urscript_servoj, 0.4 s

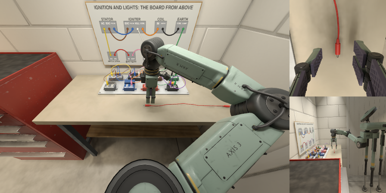R joints 66 108 -69 115 -65 100 145, 625 -29 79, 0 0 -100, -100 1 0, 50. Torso joints 484. Base. Head 0 43. Camera 239 0 439, 73 0 -68, 0 -100 0
servoj([1.1537, 1.8852, -1.2089, 2.0025, -1.1282, 1.7487, 2.5262])
rq_move(149)
set_torso([0.484])
set_base([0.000, 0.000, 0.0000])
set_head([0.0010, 0.7503])

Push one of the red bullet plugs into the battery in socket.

servoj([1.1590, 1.8240, -1.2912, 2.0692, -1.2119, 1.6877, 2.5614])
rq_move(200)
